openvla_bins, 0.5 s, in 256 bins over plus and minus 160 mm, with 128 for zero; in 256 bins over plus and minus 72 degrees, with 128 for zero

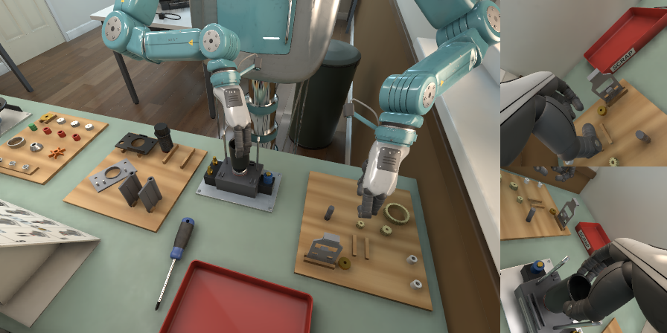R -25 -56 600, -1 67 74, 24 72 -65, 43, tips 16 16 124, 21 74 125, 4 74 125. L 226 76 507, -1 67 74, 28 -71 64, 15, tips 18 -26 106, 17 -68 107, 6 -43 74. Base. Camera 567, 1 -67 -74

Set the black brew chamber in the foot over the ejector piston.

129 134 132 126 125 130 76 128 128 128 128 128 128 128 128 128 128 128 128 128 128 128 39 128 128 128 128 128 128 128 128 128 128 128 128
